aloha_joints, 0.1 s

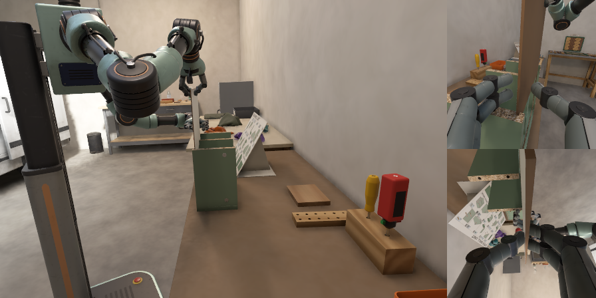R joints 10 59 140 86 -80 -102, 403 -189 422, 30 57 -76, -89 46 0, 0, tips 0 -2 143, 12 12 145, -12 12 145. L joints 21 -5 65 84 -100 -4, 477 -36 266, -22 -98 0, -98 22 1, 24, tips 0 22 145, 12 -20 146, -12 -19 146. Torso joints 818. Base. Camera 18 -1087 458, 47 85 -25, 87 -49 -4
[0.368, -0.090, 1.127, 1.471, -1.749, -0.071, 0.19, 0.000, 0.022, 0.145, 0.012, -0.020, 0.146, -0.012, -0.019, 0.146, 0.172, 1.038, 2.442, 1.501, -1.399, -1.772, 0.00, 0.000, -0.002, 0.143, 0.012, 0.012, 0.145, -0.012, 0.012, 0.145, 0.818, 0.000, 0.000, 0.000]

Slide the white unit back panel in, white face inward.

[0.368, -0.090, 1.127, 1.471, -1.749, -0.071, 0.22, 0.000, 0.023, 0.145, 0.012, -0.022, 0.146, -0.012, -0.022, 0.146, 0.170, 1.042, 2.442, 1.502, -1.392, -1.771, 0.00, 0.000, 0.020, 0.129, 0.012, -0.002, 0.139, -0.012, -0.011, 0.131, 0.818, 0.000, 0.000, 0.000]
